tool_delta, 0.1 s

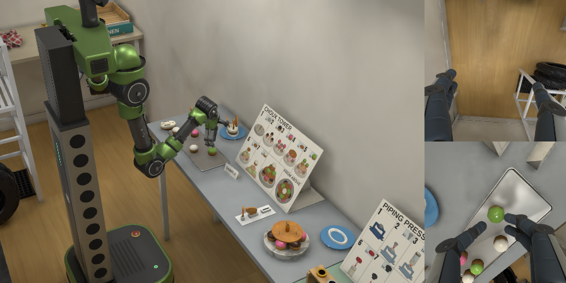R -12 1368 2063, 0 100 0, -32 1 -95, 30, tips 0 -24 145, 12 24 146, -12 23 146. L -699 1387 2668, 0 100 0, -88 0 -48, 126, tips 0 75 145, 12 -74 147, -12 -74 147. Base. Camera 1444, 0 55 83, 100 1 0

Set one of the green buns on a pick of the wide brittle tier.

R500501512500500500505t500495500i500504500m500505500 L500500500500500500500 B500500500
